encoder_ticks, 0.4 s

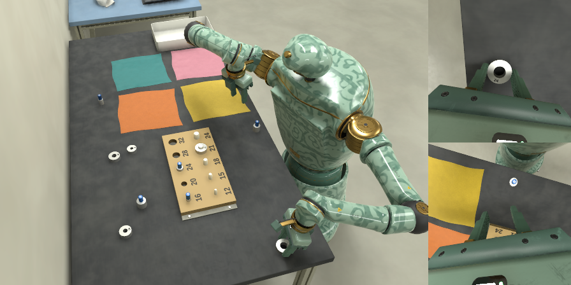R joints 138 44 -79 128 -90 129 -143, 348 -168 179, -19 -4 -98, -15 99 -2, 45. L joints 100 72 -73 115 118 -101 44, 545 335 19, 21 -12 -97, -49 -87 0, 47. Torso joints 122. Base. Camera 1055 689 1078, -40 -57 -72, -82 57 0
3622,2552,1153,3508,1022,3517,419,45,3191,2868,1214,3352,3391,902,2545,47,122,0,0,2048

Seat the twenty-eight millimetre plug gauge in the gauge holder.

3511,2448,1182,3578,1102,3408,568,45,3190,2868,1214,3352,3390,903,2544,37,122,0,0,2048
